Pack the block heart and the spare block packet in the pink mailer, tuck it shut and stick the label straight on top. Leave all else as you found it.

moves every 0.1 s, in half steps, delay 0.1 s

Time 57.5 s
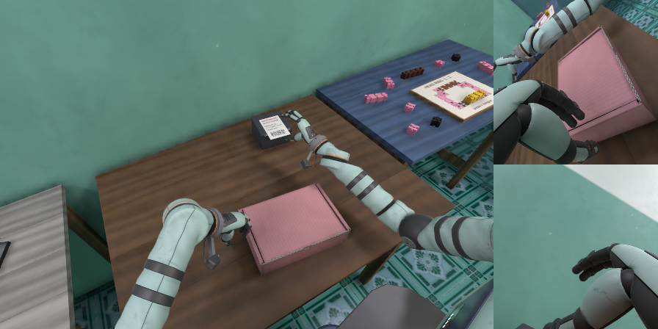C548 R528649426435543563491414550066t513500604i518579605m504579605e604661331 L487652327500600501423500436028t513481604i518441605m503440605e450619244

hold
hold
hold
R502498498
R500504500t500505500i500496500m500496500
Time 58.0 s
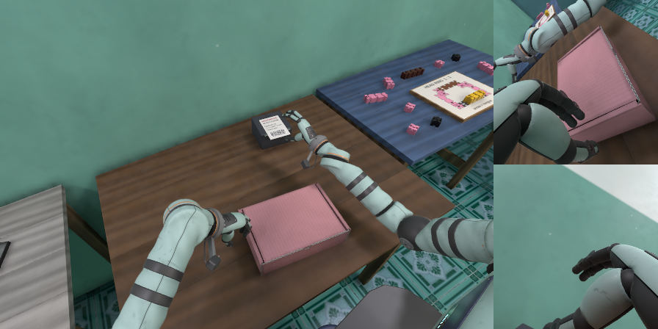C548 R528649426435543563491414550066t513500604i518579605m504579605e605664332 L487652327500600501423500436028t513481604i518441605m503440605e449618245

R502520504t500506500i500495500m500495500
R502534506t500506500i500495500m500495500
R502542506t500506500i500495500m500495500
R504546506t500505500i500495500m500495500
R503552508t500505500i500495500m500495500
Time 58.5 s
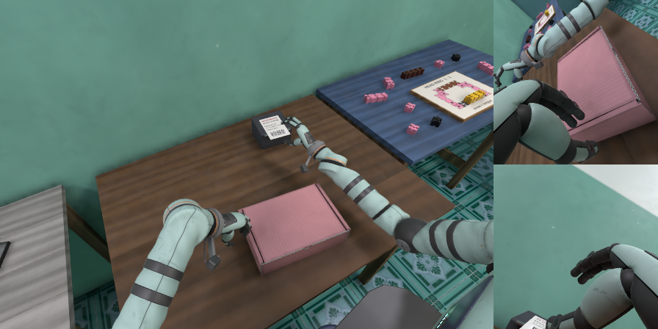C548 R528657428435543563491414550052t513507604i518572605m504572605e602665330 L487652327500600500423500436028t513481604i518441605m503440605e449619245

R503552510t500505500i500495500m500495500
R501540514500500502500t500505500i500495500m500495500
R497526518i500495500m500495500
R496518520t500504500i500495500m500495500
R496512520t500504500i500495500m500495500
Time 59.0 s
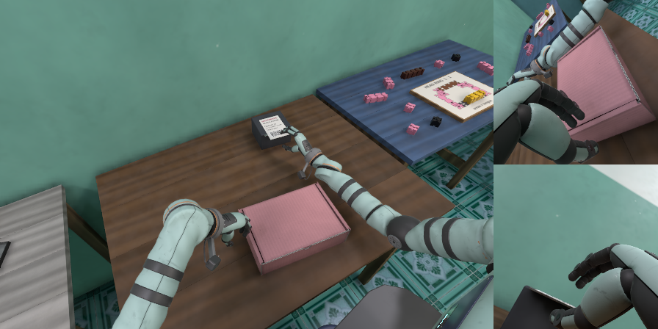C548 R528669432435542563492414550038t513514604i518564605m504565605e597663331 L487652327500600500423500436028t513481604i518441605m503440605e449619245

R495504518i500495500m500495500
R495498516t500504500i500495500m500495500
R497498516t500504500i500495500m500495500
R497498518t500504500i500495500m500495500
R497498516t500504500i500495500m500495500
